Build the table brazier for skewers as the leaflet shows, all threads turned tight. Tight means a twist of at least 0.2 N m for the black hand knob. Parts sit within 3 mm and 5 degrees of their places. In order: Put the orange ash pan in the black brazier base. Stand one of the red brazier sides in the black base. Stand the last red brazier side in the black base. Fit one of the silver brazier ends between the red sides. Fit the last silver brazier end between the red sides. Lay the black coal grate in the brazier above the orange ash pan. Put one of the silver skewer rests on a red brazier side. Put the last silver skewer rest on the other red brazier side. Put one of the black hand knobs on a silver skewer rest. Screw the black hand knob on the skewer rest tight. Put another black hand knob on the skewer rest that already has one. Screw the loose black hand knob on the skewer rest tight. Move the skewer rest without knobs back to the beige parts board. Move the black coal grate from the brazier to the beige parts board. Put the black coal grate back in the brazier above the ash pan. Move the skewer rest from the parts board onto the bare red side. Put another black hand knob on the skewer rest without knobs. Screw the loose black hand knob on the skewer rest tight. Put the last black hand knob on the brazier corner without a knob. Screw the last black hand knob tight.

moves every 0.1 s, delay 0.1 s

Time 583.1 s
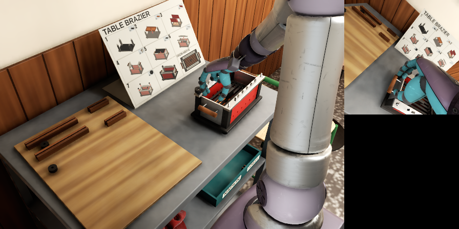C540 R526648438497600496418499558035t515522624i524572625m507572625r490540566l479539559e550541359

R427500490501481499500
R424500490501480499500
R424500490501479500500
R424501490501479500500
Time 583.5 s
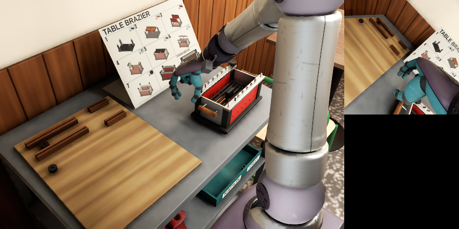C540 R503648435499600497408500540035t515522624i524572625m507572625r490540566l479539559e546542362

R424500489501479500500
R424500489501479500500
R424500489501480500500
R424500490501480501500
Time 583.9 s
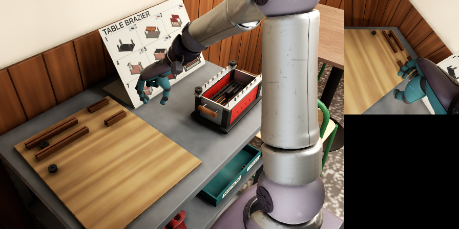C540 R480648432500600497402500518035t515522624i524572625m507572625r490540566l479539559e540545368

R424500490501480501500
R425500490501479501500
R424500489501479500500
R425500489501479500500
